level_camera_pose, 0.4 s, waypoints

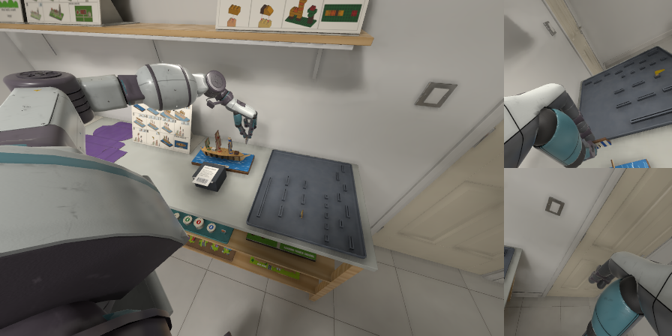R 556 143 93, 0 100 0, 74 0 68, 119, tips 21 -14 152, 30 130 154, 6 130 155. L -20 436 679, 9 100 -2, -100 9 2, 0, tips 22 -46 153, 25 -65 155, 9 -55 81. Base. Head 48 44. Camera 639, 0 69 72, 100 0 0
R639536273500600500574500568119t500500500i500500500m500500500 L495609420509600498400509502000t500500500i500500500m500500500 B500500500 E500500

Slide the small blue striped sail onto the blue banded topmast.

L476605429508600498400508502000t501495499i501507498m500501500
